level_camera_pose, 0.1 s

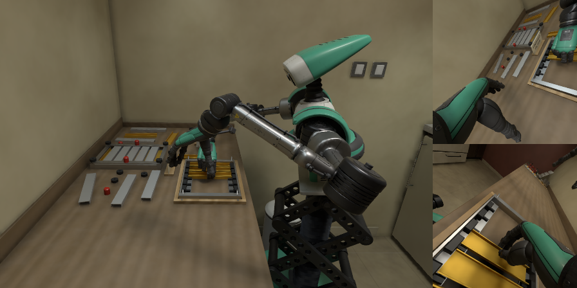R -9 552 1005, -1 100 -1, 3 -1 -100, 0, tips 15 40 124, 23 53 126, 6 53 126, -10 42 56, -22 42 51. L -55 359 708, 1 100 -1, 86 -1 -51, 96, tips 15 12 123, 21 -106 124, 4 -106 125, -13 -107 122, -28 -104 102. Base. Camera 573, 1 38 93, 100 -3 0
R498638501499600499503499400000t500500500i500500500m500500500r500500500l500500500 L486590427501600499586499449096t500500500i500500500m500500500r500500500l500500500 B500500500

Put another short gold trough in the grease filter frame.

Rt500499500i500502500m500502500
